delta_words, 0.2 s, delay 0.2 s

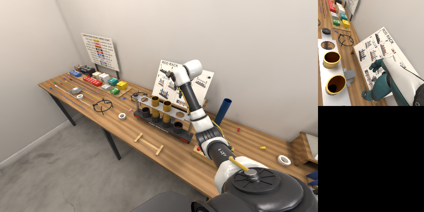R 119 435 609, 0 100 0, -13 0 99, 67, tips 15 6 124, 24 88 126, 6 88 126, -10 41 66, -22 39 60. Base. Head -28 42. Camera 763, 0 67 74, 100 0 0

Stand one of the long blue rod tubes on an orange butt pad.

R right 83 up 1 away 3 cw 19t500500500i500500500m500500500r500500500l500500500
